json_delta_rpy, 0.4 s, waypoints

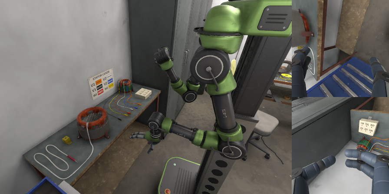R 415 -293 1238, 40 -69 -60, 19 71 -68, 17, tips 0 -18 129, 12 17 130, -12 17 130. L 350 221 869, 64 0 -77, -77 0 -64, 126, tips 0 75 145, 12 -74 147, -12 -74 147. Base. Camera 101 746 1578, 32 -78 -53, -92 -38 0

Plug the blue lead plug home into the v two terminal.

{"right": {"position": {"x": 32.4, "y": 1.9, "z": -89.5}, "rotation": {"roll": -12.7, "pitch": 9.4, "yaw": 23.0}, "thumb": {"thumb_x": 0.0, "thumb_y": -0.2, "thumb_z": 0.1}, "index": {"index_x": 0.0, "index_y": 0.8, "index_z": -0.2}, "middle": {"middle_x": 0.0, "middle_y": 0.8, "middle_z": -0.2}}, "left": {"position": {"x": -0.4, "y": -0.3, "z": 0.2}}, "base": {"forward": -0.1, "left": 0.2, "turn_left": 0.0}}
